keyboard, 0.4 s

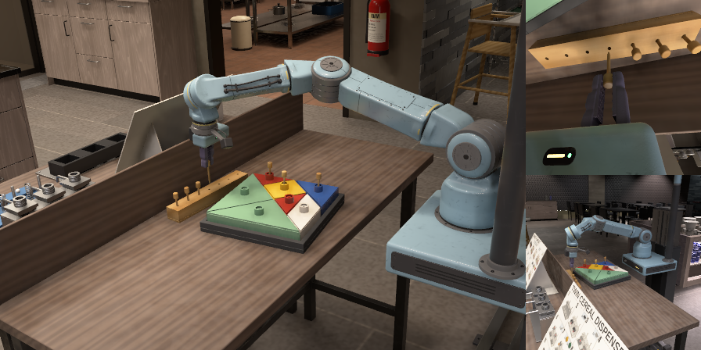R -180 610 1458, -6 100 4, -58 0 -82, 11. Base. Camera 1530, -2 41 91, 100 4 0

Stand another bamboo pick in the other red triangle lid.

> d62 r23 s35 x11
